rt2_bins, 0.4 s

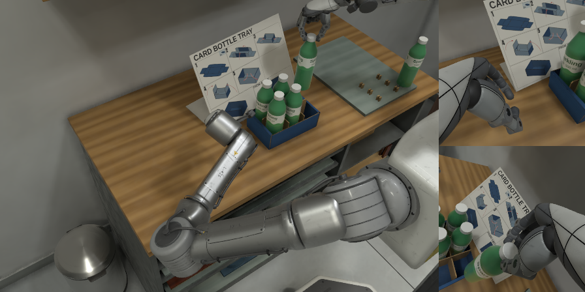R 680 -222 326, 0 0 -100, 79 61 0, 23, tips 15 27 134, 26 67 135, 6 67 136, -11 46 60. L 609 145 141, -1 -42 -91, -100 3 0, 6, tips 17 -35 122, 18 -66 123, 7 -47 80, -11 -43 71. Base. Camera -117 688 1115, 54 -37 -75, -56 -83 1

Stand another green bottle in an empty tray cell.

0 120 160 124 128 128 128 234 128 128 128 128 128 128 128 128 128 128 128 128 128 128 128 128 128 128 240 128 128 128 128 128 128 128 128 128 128 128 128 128 128 128
